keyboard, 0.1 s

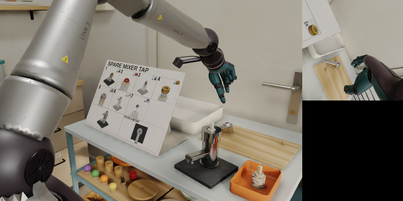R 244 265 832, 36 93 -2, 32 -10 94, 67, tips 15 7 125, 24 89 126, 6 89 126, -10 41 66, -22 39 59. Base. Camera 462, 0 32 95, 100 1 0

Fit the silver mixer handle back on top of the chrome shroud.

> d10 f4 w20 i1 e4 j2 x8 thumb 0 6 0 index 0 -3 0 middle 0 -4 -1 ring 0 0 -1 little 1 0 -1
